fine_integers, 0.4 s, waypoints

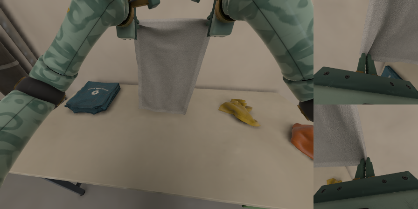R 634 -113 1329, 97 2 -24, 24 0 97, 4. L 631 144 1319, 97 1 -25, -25 0 -97, 4. Base. Head 7 40. Camera 168 11 1340, 76 9 -64, 12 -99 0
63364,-11286,132946,13806,13991,10979,401,63135,14354,131852,-13958,13814,-10777,401,0,0,0,1220,6986

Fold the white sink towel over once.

65774,-11721,131035,13594,13884,11176,180,65704,13961,128961,-13765,13557,-10906,331,6,35,2,1245,6986
